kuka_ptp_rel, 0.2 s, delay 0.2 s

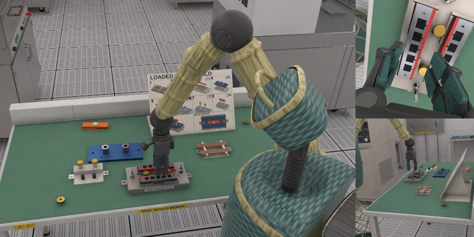R joints 150 -12 8 121 15 -28 -55, 614 -97 97, 1 1 -100, 81 -58 0, 48. Torso joints 615. Base. Camera -223 731 1122, 56 -61 -56, -73 -69 3

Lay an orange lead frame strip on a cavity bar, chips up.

PTP_REL {A1 0.23, A2 3.03, A3 -3.80, A4 1.44, A5 -1.50, A6 0.77, A7 -3.58}
